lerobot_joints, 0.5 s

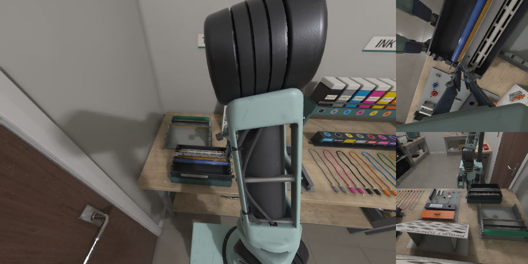R joints -46 23 -50 125 25 43 27, 409 13 1005, 0 -1 -100, 74 67 -1, 8. Torso joints 422. Base. Camera 2 142 1561, 71 6 -70, 8 -100 0
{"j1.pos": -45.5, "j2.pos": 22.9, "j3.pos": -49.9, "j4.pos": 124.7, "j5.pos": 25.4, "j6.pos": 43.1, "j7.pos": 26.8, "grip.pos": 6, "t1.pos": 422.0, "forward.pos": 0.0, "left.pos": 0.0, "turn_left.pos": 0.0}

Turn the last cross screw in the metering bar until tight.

{"j1.pos": -46.7, "j2.pos": 23.2, "j3.pos": -51.2, "j4.pos": 125.1, "j5.pos": 26.4, "j6.pos": 42.8, "j7.pos": 32.5, "grip.pos": 11, "t1.pos": 422.1, "forward.pos": -0.1, "left.pos": 0.0, "turn_left.pos": 0.0}
